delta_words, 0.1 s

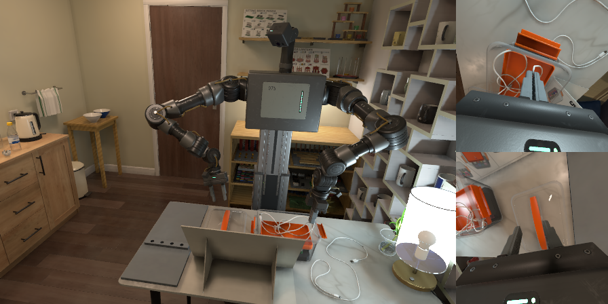R -19 665 1122, 22 93 -28, -95 27 14, 44. L 380 667 971, -9 100 4, -2 4 -100, 3. Base. Camera 838, 1 36 93, 100 -3 0

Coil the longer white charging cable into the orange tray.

R right 0 L left 5 down 16 away 26 ccw 11 tipright 2 close 2 B500500500
